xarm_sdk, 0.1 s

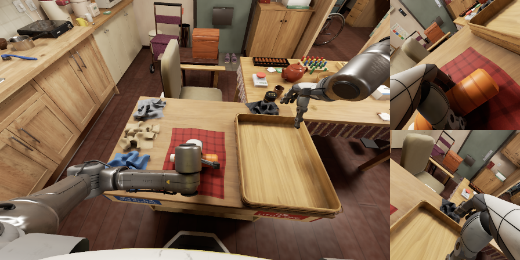R 563 -309 241, 0 0 -100, 100 0 0, 104, tips 9 -10 133, 25 112 135, 7 113 135, -11 113 131. L 464 19 31, -1 0 -100, -100 4 1, 42, tips 13 -14 134, 25 -72 135, 7 -73 135, -11 -76 131. Base. Camera 132 3 641, 63 4 -78, 7 -100 0
right.set_servo_cartesian([562.9, -308.6, 241.2, -179.9, -0.1, 90.0])
right.set_gripper_position(850)
right.move_thumb(8.8, -9.9, 133.1)
right.move_index(24.9, 112.2, 134.9)
right.move_middle(6.5, 112.7, 135.3)
right.move_ring(-11.4, 113.1, 131.4)
left.set_servo_cartesian([464.5, 18.9, 31.2, 179.7, 0.0, -92.1])
left.set_gripper_position(346)
left.move_thumb(12.6, -14.3, 133.8)
left.move_index(25.2, -72.5, 135.5)
left.move_middle(6.9, -72.9, 135.5)
left.move_ring(-11.0, -76.0, 131.4)
base.move(0.0, 0.0, 0.0)

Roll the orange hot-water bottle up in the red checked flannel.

right.set_servo_cartesian([562.6, -308.5, 241.5, -179.9, 0.0, 90.0])
left.set_servo_cartesian([463.3, 18.9, 29.4, 179.6, 0.0, -92.1])
left.set_gripper_position(222)
left.move_thumb(10.7, -44.3, 127.7)
left.move_index(23.1, -54.4, 129.4)
left.move_middle(6.4, -61.0, 130.6)
left.move_ring(-11.0, -72.2, 130.5)
base.move(0.0, 0.2, 0.0)
